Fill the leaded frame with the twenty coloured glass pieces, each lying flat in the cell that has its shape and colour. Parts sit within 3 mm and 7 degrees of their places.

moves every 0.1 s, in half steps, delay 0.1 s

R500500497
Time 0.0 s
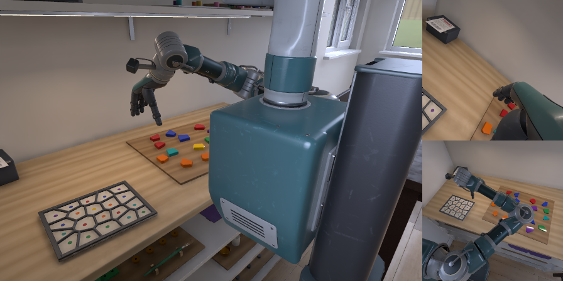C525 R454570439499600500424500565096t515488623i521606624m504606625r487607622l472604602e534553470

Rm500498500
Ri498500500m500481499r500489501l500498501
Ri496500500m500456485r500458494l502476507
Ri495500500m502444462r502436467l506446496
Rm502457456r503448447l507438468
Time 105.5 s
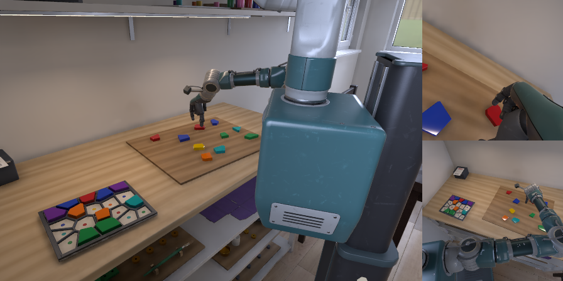C525 R488607535500600500449500586044t515506625i515586626m506544574r490541565l479539559e578547484

R559506591503506500500
R553512580503506500500
R543516567
R531518547500504500500
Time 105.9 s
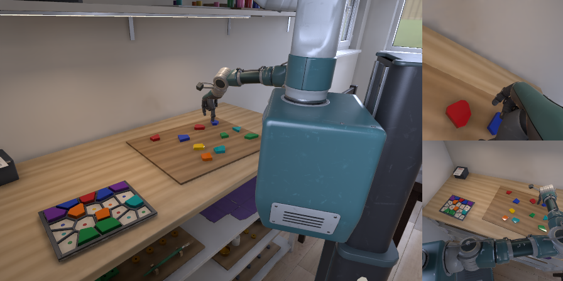C525 R499609554500600501454499589044t515507625i515586626m506544574r490541565l479539559e578547484

R521516528
R509510511
hold
hold
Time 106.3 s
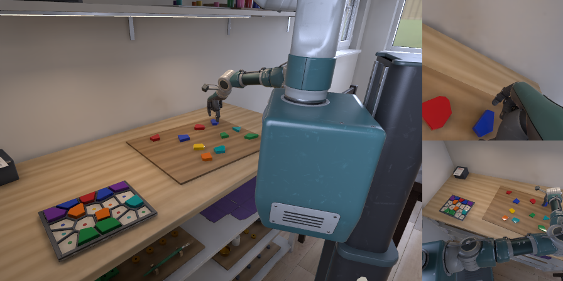C525 R504613562500600500455500589044t515507625i515586626m506544574r490541565l479539559e576548485

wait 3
R501496496
hold
R501496496
hold
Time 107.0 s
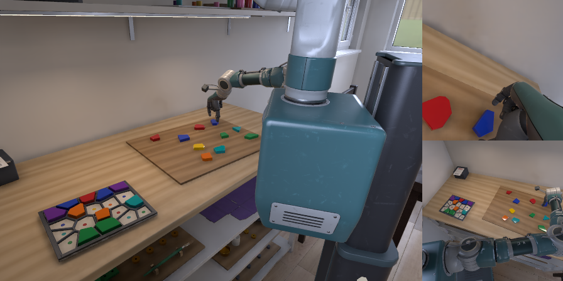C525 R504612562500600501455499589044t515507625i515586626m506544574r490541565l479539559e576548485

hold
R503508503
R506520508499500502500t500502500i500498500
R506528505t500504500i500496500
R503524500i500496500
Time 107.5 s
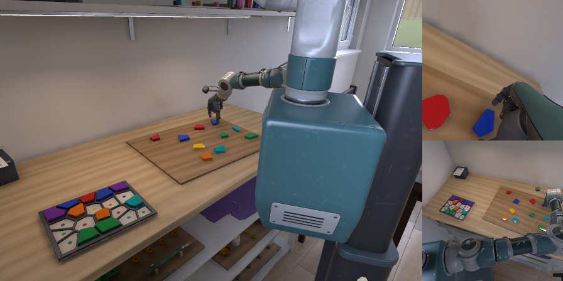C525 R505615563499600500455500589042t515507625i515586626m506544574r490541565l479539559e576548485

R501514496t500503500i500496500
R501506496t500503500i500495500
Rt500503500
Rt500503500i500495500
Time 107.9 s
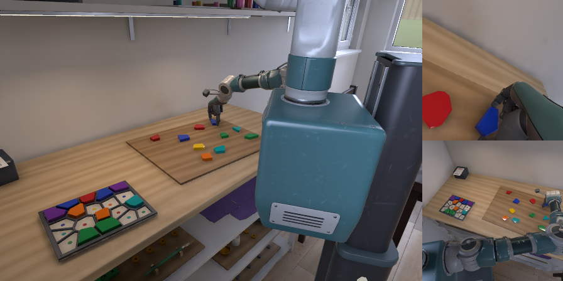C525 R505618563499600500455500589036t515511625i515580626m506544574r490541565l479539559e575549485

Rt500504500i500495500
Rt500501500i500498500
R501494498t500505499i500495499m500500499r500500499l500500499
R501476498t500508499i500493499m500500497r500500497l500500497
R498456493500498500500l501500497
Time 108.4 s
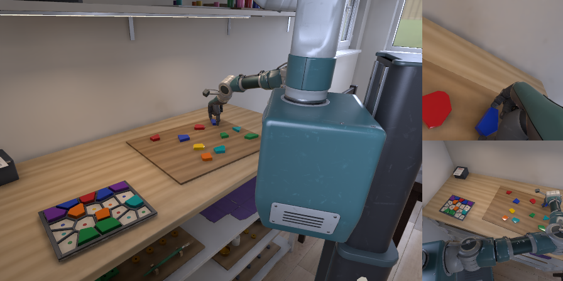C525 R505618563499600500455500589033t515512624i515578625m506544574r490541565l479539559e575549485

R487446468502492501500t500509499i501491499m500500497r500500497
R472450443502484501500m500500497r500500497l501501497
R460466420500480500500m500500497e521494494
R452482408498476499500m500500497r500500497e519500493
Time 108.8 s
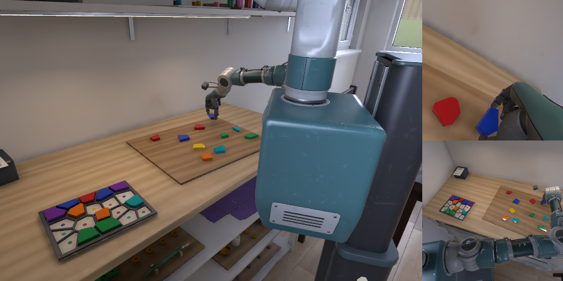C525 R501608556499600501448499586032t515513624i515577625m506544570r490541561l479539555e579546484

R450494401499476502500m500500497r500500497l500500498
R450498401499476502500
R450498401500476500500m500500497r499501498l500501498
R450498401498476499500
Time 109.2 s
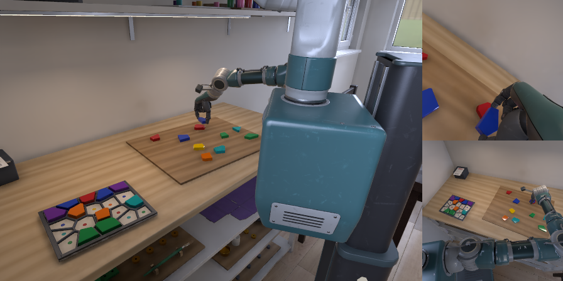C525 R490607535499600500434499575032t515514624i515577625m506544566r490541558l479540553e582546483

R450500401497476500500
R450500401499476502500m500501499r500501499l500501499
R450498401500476500500
R450498401500476500500
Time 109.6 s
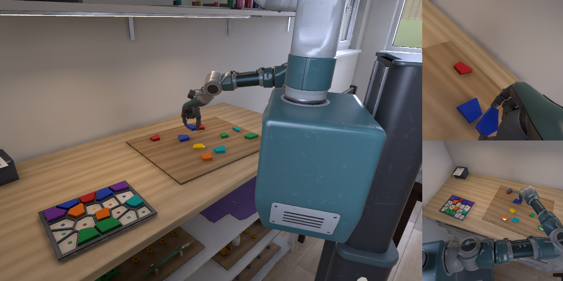C525 R479607515499600500422499563032t515514624i515577625m506544564r490542557l479541551e581546483

R448498400499476502500
R450498401500476500500
R451498399498478499500
R450500401498478499500
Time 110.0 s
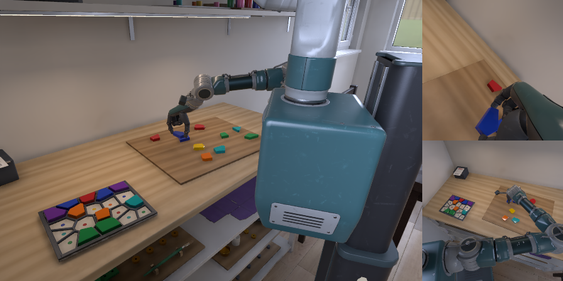C525 R469607494499600500412499548033t515514624i515577625m506545564r490542557l478542551e575548485

R450500401499476502500
R450498401499476502500
R453498401500476500500
R450498401500476500500e434520507
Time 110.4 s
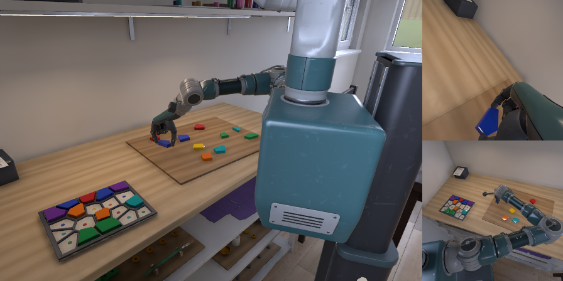C525 R458607473499600499405499532033t515514624i515577625m506545564r490542557l478542551e563553488

R450498401500476500500e425516502
R450498401500476500500e425518500
R453500401500476500500e421522494
R451498402500476500500e420520490
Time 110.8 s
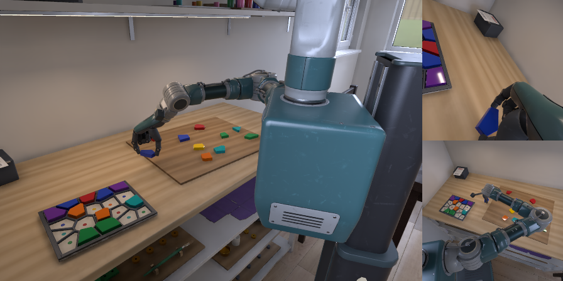C525 R447607452500600500401500515033t515514624i515577625m506545564r490542557l478542551e547557488

R450498401500478500500e412518484
R450498401499478502500e411514478
R451498399499476502500
R451498402500476500500
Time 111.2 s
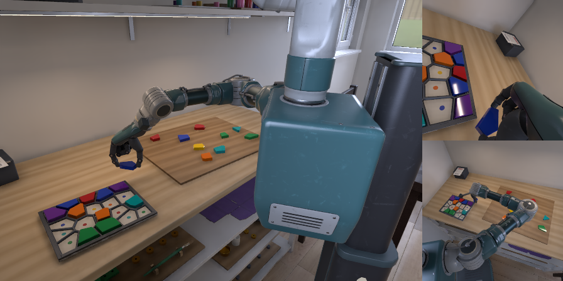C525 R436607432500600499400500498033t515514624i515577625m506545564r490542557l478542551e529561485

R453500401502476501500
R451500402502476501500
R451500402500476500500
R451500402500478500500e421506447
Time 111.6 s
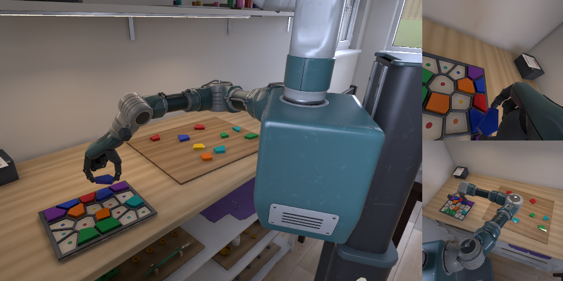C525 R426607411500600500402500480033t515514624i515577625m506545564r490542557l478542551e510565477

R453506401499478502500e425504443
R453510403499478502500
R457516414499478502500
R465520429502482501500
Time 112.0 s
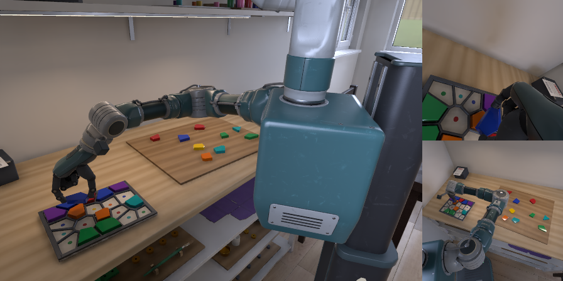C525 R415609391500600500407500464033t515514624i515577625m506545564r490542557l478542551e493566465

R477520450502488501500
R487518468499492502500
R496510486499496502500
R499504494
